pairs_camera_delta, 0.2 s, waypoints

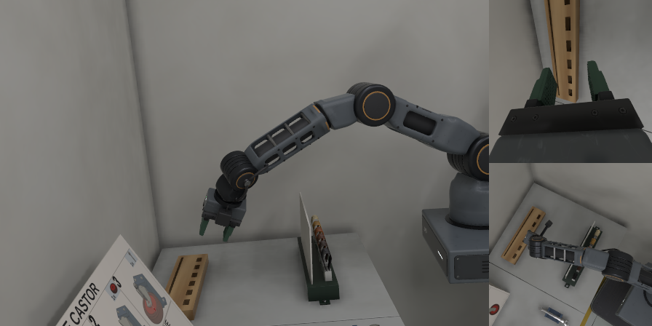R -73 166 1360, -33 79 52, 95 27 18, 50. Camera 602, -10 -97 -22

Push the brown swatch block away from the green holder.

done
